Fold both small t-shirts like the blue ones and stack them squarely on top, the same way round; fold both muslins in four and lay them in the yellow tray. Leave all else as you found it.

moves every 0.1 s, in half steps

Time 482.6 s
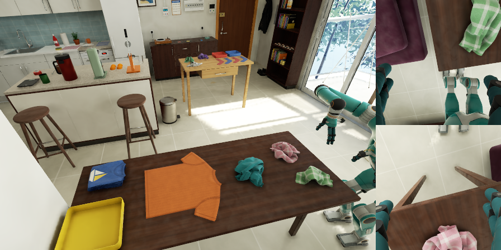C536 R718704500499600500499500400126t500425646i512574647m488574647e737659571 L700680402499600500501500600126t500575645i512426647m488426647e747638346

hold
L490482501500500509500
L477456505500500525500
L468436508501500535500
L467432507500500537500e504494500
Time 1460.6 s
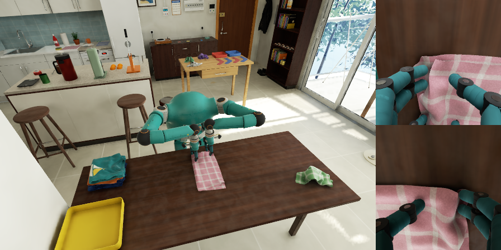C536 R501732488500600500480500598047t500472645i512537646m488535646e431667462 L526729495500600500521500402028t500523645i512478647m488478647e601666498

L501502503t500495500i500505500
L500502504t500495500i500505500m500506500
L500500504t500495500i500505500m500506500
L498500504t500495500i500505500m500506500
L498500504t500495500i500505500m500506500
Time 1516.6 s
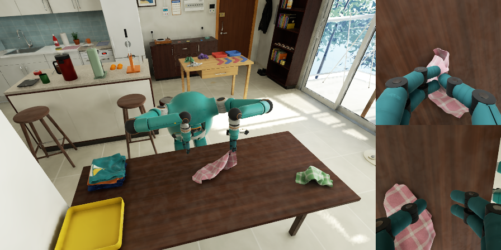C536 R488700473501600500480500598034t500475645i512525647m488525647e414652471 L558695464504599487485488402000t500509645i512495646m488496647e615653515

R437486477 L470432459488532489500
R439486478 L469432460487532491500
R439486478 L471432461489532491500
R437486477 L472430460487532491500
R437486477 L470430459487532491500e458458489
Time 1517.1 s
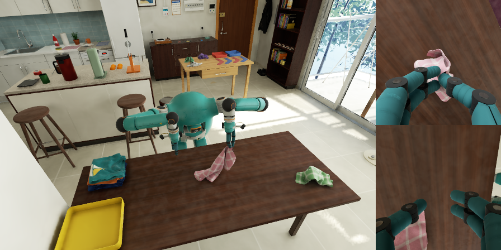C536 R471696466500600500480500598034t500475645i512525647m488525647e399653478 L550676452507597475455481413000t500509645i512495646m488496647e604645508

R439486478 L470432459487532491500e458448497
R443488480 L472434460487532491500
R464494487 L478448458491530488500
L483462456492528486500
L487470454493526484500
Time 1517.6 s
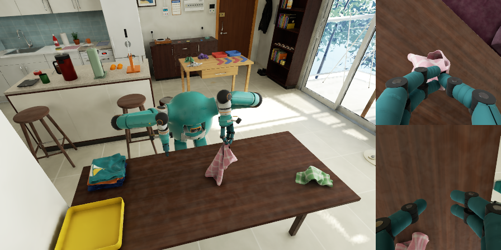C536 R460694462500600500480500598034t500475645i512525647m488525647e391654484 L544661441508593464430480431000t500509645i512495646m488496647e593636505

L487470454493528484500
R499498502 L486470456493528484500
L486470456493528484500
R500500500 L486470456493528484500
L486470456493528484500
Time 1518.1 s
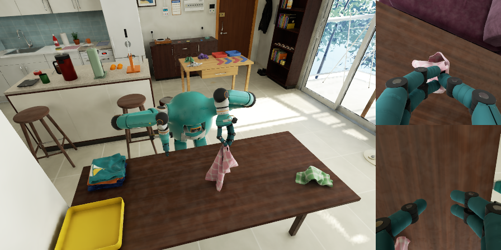C536 R460693462500600499480501598034t500475645i512525647m488525647e391654484 L540652428511589456413488453000t500509645i512495646m488496647e581633501

L487470454492528486500
L487468454492528486500
L486470456491528484500
L486472458493526484500
L491482475496516491500
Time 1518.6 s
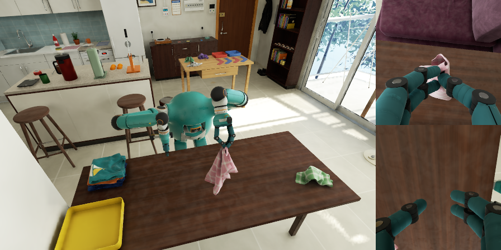C536 R460693462500600499480500598034t500475645i512525647m488525647e391654484 L536644416511585448403499477000t500509645i512495646m488496647e569631499

L498494492497506496500
L501500498
hold
hold
hold
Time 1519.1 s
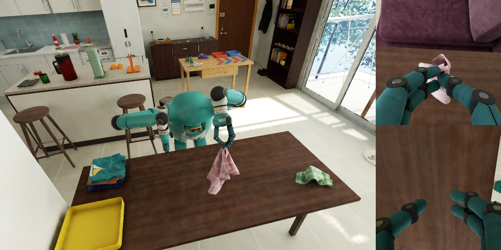C536 R460693462500600500480500598034t500475645i512525647m488525647e391654484 L536644415511584447402500480000t500509645i512495646m488496647e568631499

hold
hold
hold
hold
hold
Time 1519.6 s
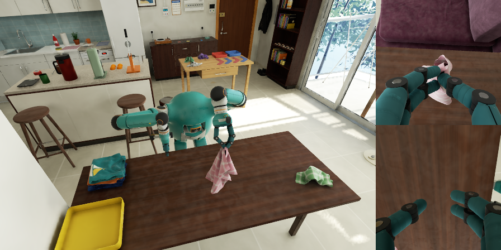C536 R460693462500600500480500598034t500475645i512525647m488525647e391654484 L536644415511584447402500480000t500509645i512495646m488496647e568631499

hold
hold
hold
hold
hold
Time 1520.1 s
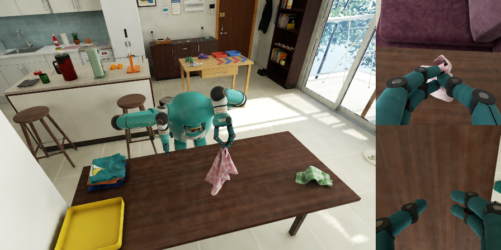C536 R460693462500600499480501598034t500475645i512525647m488525647e391654484 L536644415511584447402500479000t500509645i512495646m488496647e568631499

hold
hold
hold
hold
hold
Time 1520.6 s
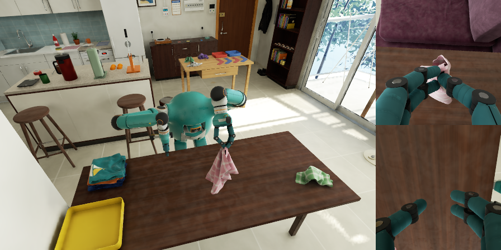C536 R460693462500600499480501598034t500475645i512525647m488525647e391654484 L536644415511584447402500479000t500509645i512495646m488496647e568631499

hold
hold
hold
hold
hold
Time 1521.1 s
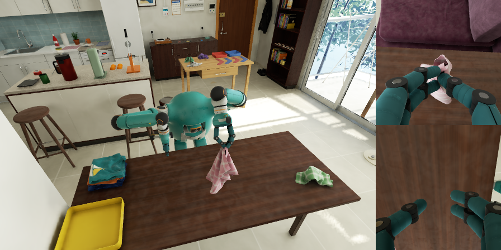C536 R460693462500600500480501598034t500475645i512525647m488525647e391654484 L536644415511584447402500479000t500509645i512495646m488496647e568631499

hold
hold
hold
hold
hold
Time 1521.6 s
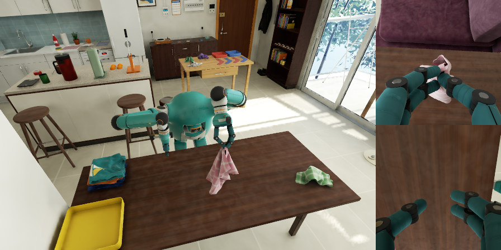C536 R460693462500600500480501598034t500475645i512525647m488525647e391654484 L536644415511584447402500479000t500509645i512495646m488496647e568631499

hold
hold
hold
hold
hold
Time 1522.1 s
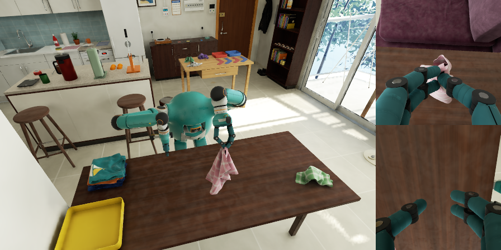C536 R460693462500600500480501598034t500475645i512525647m488525647e391654484 L536644415511584447402500479000t500509645i512495646m488496647e568631499

hold
hold
hold
hold
hold
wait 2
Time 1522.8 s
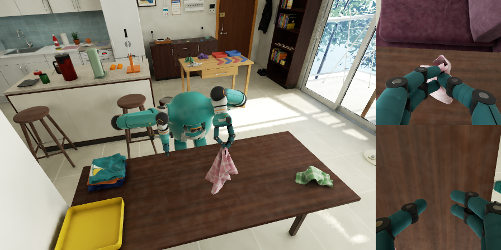C536 R460693462500600499480501598034t500475645i512525647m488525647e391654484 L536644415511584447402500479000t500509645i512495646m488496647e568631499

hold
hold
hold
hold
hold
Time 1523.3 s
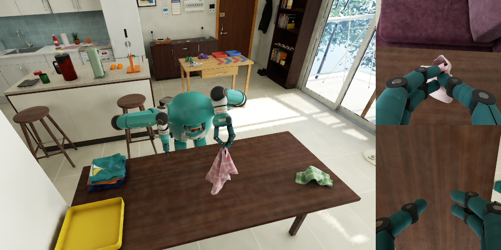C536 R460693462500600499480501598034t500475645i512525647m488525647e391654484 L536644415511584447402500479000t500509645i512495646m488496647e568631499

hold
hold
hold
hold
hold
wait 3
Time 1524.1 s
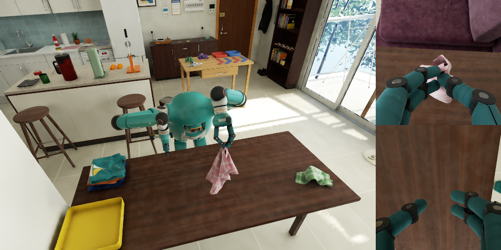C536 R460693462500600500480501598034t500475645i512525647m488525647e391654484 L536644415511584447402500479000t500509645i512495646m488496647e568631499

hold
hold
hold
L496518516502500501500
L493538533505500503500
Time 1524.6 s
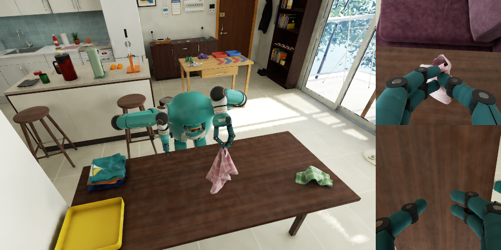C536 R460693462500600500480501598034t500475645i512525647m488525647e391654484 L535645416511584447402500480000t500509645i512495646m488496647e570631499

L494546540508500502500
L491546541508500502500
L489552549509500500500
L490558556511500501500
L488560559512500502500
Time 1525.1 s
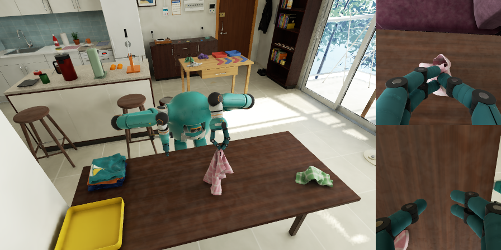C536 R460693462500600500480501598034t500475645i512525647m488525647e391654484 L533659429510588453402500480000t500509645i512495646m488496647e582636500

L488560559512500502500
L488558559512500502500
L488560559512500502500
L488560559512500502500
L488560559512500502500
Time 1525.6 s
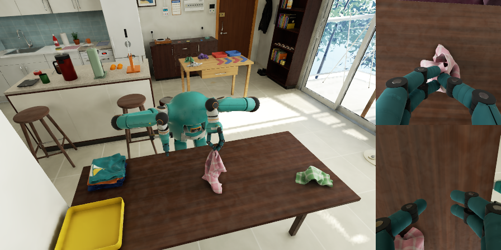C536 R460693462500600500480500598034t500475645i512525647m488525647e391654484 L530675445508592462402500480000t500509645i512495646m488496647e589641500

L488558559511500504500
L488558559512500502500
L488558559512500502500
L487560561512500502500
L487560561514500503500
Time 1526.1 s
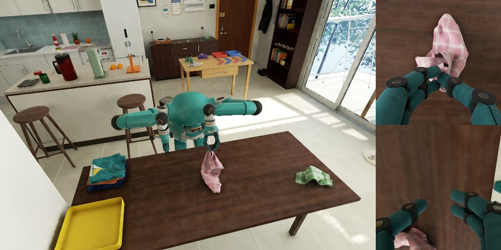C536 R460693462500600500480500598034t500475645i512525647m488525647e391654484 L526691462506596472402500480000t500509645i512495646m488496647e594647500

L487558561514500503500
L488558559512500502500
L488558559512500502500
L487560561512500502500
L487560561511500504500
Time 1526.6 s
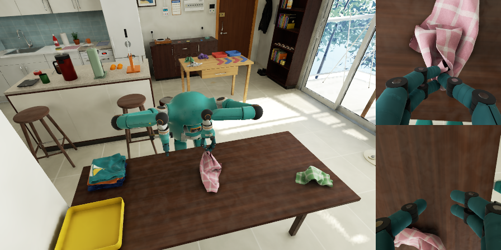C536 R460693462500600500480501598034t500475645i512525647m488525647e391654484 L523707479503599483402500479000t500509645i512495646m488496647e595654498

L488558559512500502500
L488558559512500502500
L487560561512500502500
L487556557510500503500e488526489
L492534535506500501500
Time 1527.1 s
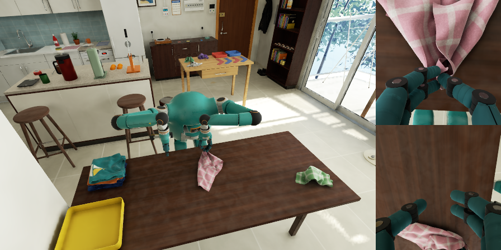C536 R460693462500600500480500598034t500475645i512525647m488525647e391654484 L519723495501600493402500479000t500509645i512495646m488496647e593662495

hold
hold
L500500500
hold
L500502500
L499512502
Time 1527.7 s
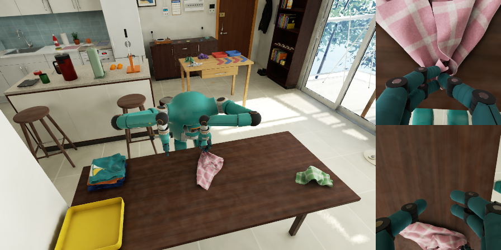C536 R460693462500600500480500598034t500475645i512525647m488525647e391654484 L519725496501600494402500479000t500509645i512495646m488496647e593663494

L499522506
L500518504
hold
hold
hold
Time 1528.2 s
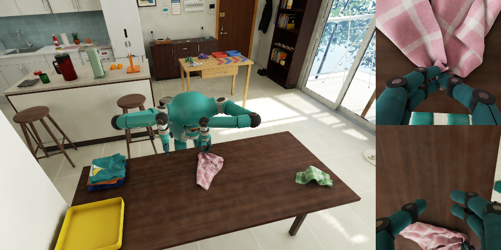C536 R460693462500600499480501598034t500475645i512525647m488525647e391654484 L519728497501600494402500479000t500509645i512495646m488496647e593665494

hold
hold
L500498500t500490495m500508496
Lt500498498i500499499m500499499
L500496500t500512500i500485500m500485500
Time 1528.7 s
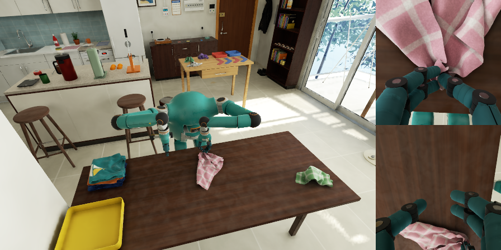C536 R460693462500600499480501598034t500475645i512525647m488525647e391654484 L519728497501600494402500479000t500509645i512494646m488495646e593665494

Lt500521500i500477500m500478500
L500496500t500521501i500479501m500477501
L501494498t500513500i500486500m500485500
L501472494i500494500
L504450489t500501500
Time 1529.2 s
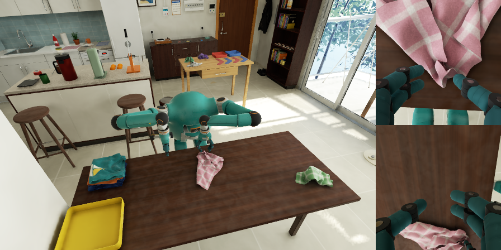C536 R460693462500600500480500598034t500475645i512525647m488525647e391654484 L519723496501600494402500479041t500530645i512472646m488472646e593663494

L505438487
L507440483
L511446460
L515454435
L521460425498500499500e510486510
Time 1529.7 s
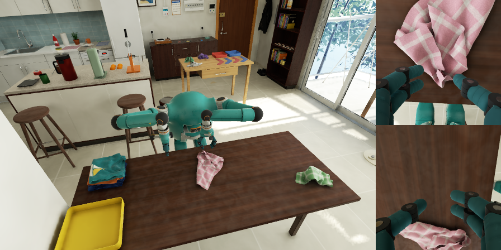C536 R460693462500600499480501598034t500475645i512525647m488525647e391654484 L522709485501600495402500479042t500530645i512471646m488471646e596657497

L521460425e507486508
L519458424e500486504
L519458424497500501500
L518460426
L518460426496500498500
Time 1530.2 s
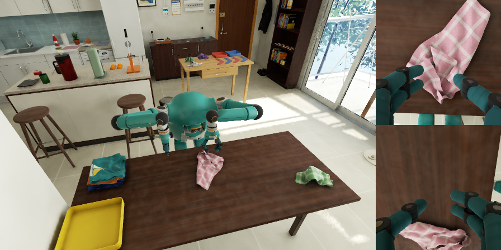C536 R460693462500600499480501598034t500475645i512525647m488525647e391654484 L527697465501600493402499479042t500530645i512471646m488471646e595653498

L519458424496500498500
L518462430
L512476457
hold
hold
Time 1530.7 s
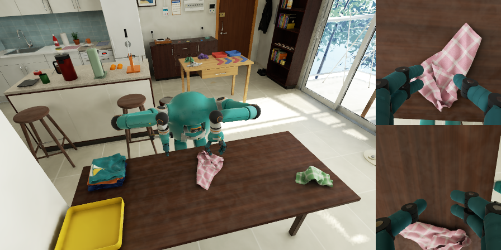C536 R460693462500600499480501598034t500475645i512525647m488525647e391654484 L531691453502600492402500479042t500530645i512471646m488471646e591651497

hold
R504504502500508500500 L500508504497486501500t500496500i500504500m500504500
R509506505500518500500 L501516510499470502500t500495500i500505500
R510508508500522500500e508492498 L504520514499464502500t500495500m500505500
R510508508500522500500 L504520514499464502500t500498500i500501500m500501500
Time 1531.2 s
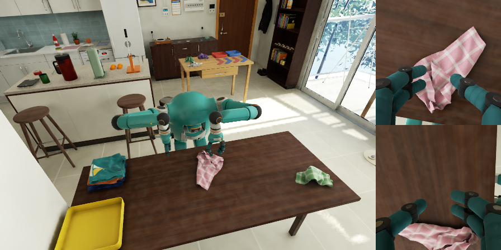C536 R461695463500600500492500600034t500475645i512525647m488525647e392653484 L531694455502600491408499460033t500525645i512476646m488475646e593652497

R510508508500522500500 L504518514499464502500t500495498i500504499m500504499
R511508506500522500500 L503518511501466503500t500498500i500501500m500501500
R511506506500522500500 L503520511501466503500t500495499i500504499m500504499
R510506508500522500500 L504520514499464502500t500501501i500500501m500500501
R510508508500520500500 L504518514499464502500e506494506
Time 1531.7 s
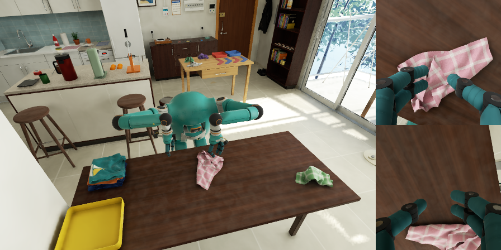C536 R464697465500600500513500599034t500475645i512525647m488525647e393653483 L532699459503600492427496432027t500522645i512478646m488478646e596653498

R510508508500520500500 L504518514499466502500
R511508506500522500500 L505518512501466503500
R511508506500522500500 L505520512501464503500t500501500
R510508508500522500500 L502518513499464502500
R510506508500522500500 L502518513499466502500
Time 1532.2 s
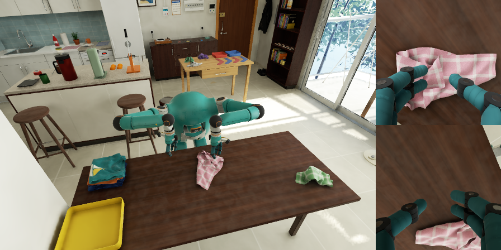C536 R467699467500600500532500595034t500475645i512525647m488525647e395653481 L533704462503600492453495412030t500524645i512477647m488477647e598653500

R510506508500522500500 L502518513499466502500
R511508506500520500500 L505518512501466503500
R511508506500520500500 L505518512501464503500
R510508508500522500500e503494499 L504520514500464500500
R508508507500522500500e504492500 L502520513500466500500
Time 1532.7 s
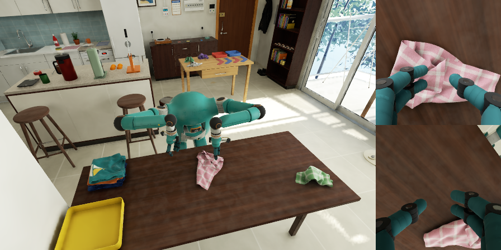C536 R469701469499600500551501586034t500475645i512525647m488525647e396653480 L534709465504600494484494401030t500524645i512477647m488477647e600655501

R508508507500522500500 L502518513499466502500
R510508508500522500500 L504518514501464503500
R510506508500522500500 L505518512501464503500
R511506506500520500500 L505518512499466502500
R511508506501520498500 L504518514499466502500
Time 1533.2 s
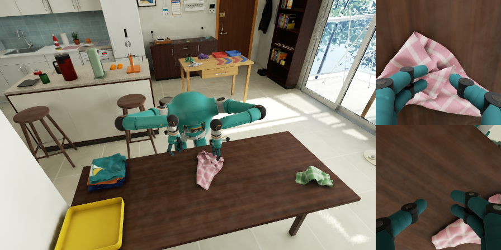C536 R472703471499600500567501574034t500475645i512525647m488525647e398652479 L535714469504600494517494402030t500524645i512477647m488477647e602656501

R510508508501522498500 L504518514499466502500e506496506
R510508508500522500500 L503520511499464502500
R510508508499522502500 L502518513499464502500
R511508506500522500500 L504518514501466503500
R511508506498522499500 L505518512501466503500
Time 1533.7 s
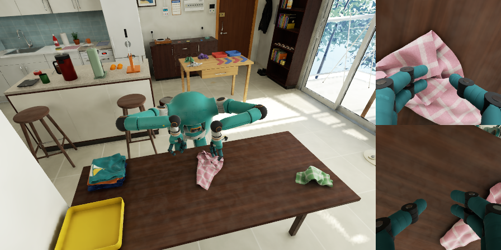C536 R474705473500600500581500559034t500475645i512525647m488525647e400652478 L536719472503600496548494412030t500524645i512477647m488477647e604656503

R508508507500520500500 L503518511499468502500
R504504505500512500500 L502512508500480500500
R502500501 L501504503500492500500
hold
hold
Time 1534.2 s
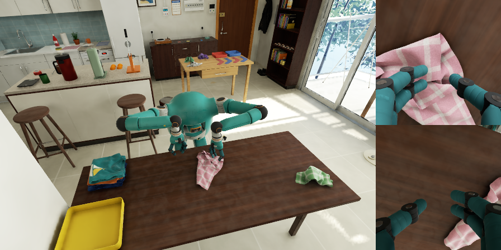C536 R475706473500600500585500553034t500475645i512525647m488525647e401652477 L536721473503600496559494419030t500524645i512477647m488477647e604657503

R501502503500486500500 L496500503502516501500t500502500i500498500m500498500
R502504508500474500500 L494500506502530501500
R503504511500470500500 L492500507500534500500
R501504510500468500500 L492500507500534500500
R501504510500468500500e497498501 L493500505503534499500
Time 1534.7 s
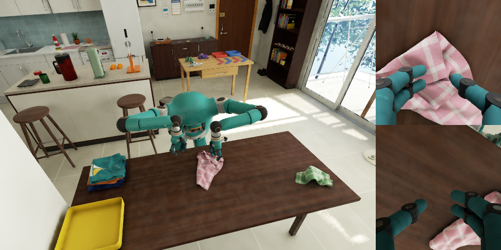C536 R476707476500600499570501572034t500475645i512525647m488525647e401653477 L535721475502600496535495407034t500526645i512475647m488475647e604658502

R501504510500468500500 L494500506503534499500
R501504510500470500500 L494500506502534501500
R502504513502470501500 L493502508502536501500
R503504511500470500500 L492502507500534500500
R501504510500468500500 L493500505501534498500e496494498
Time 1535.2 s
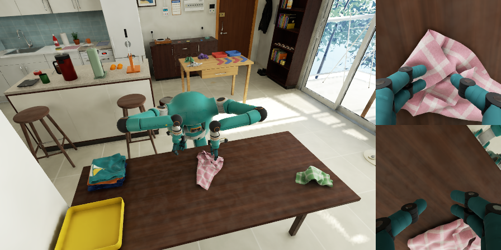C536 R476708478500600499547501588034t500475645i512525647m488525647e402653476 L533722477501600496504496400034t500526645i512475647m488475647e604660502

R501504510501468498500 L493500505503534499500
R501504510500470500500 L493500505502534501500
R501504510500470500500 L492502507502534501500
R503502511500470500500 L493500508502534501500
R503504511502470501500 L493500508502534501500
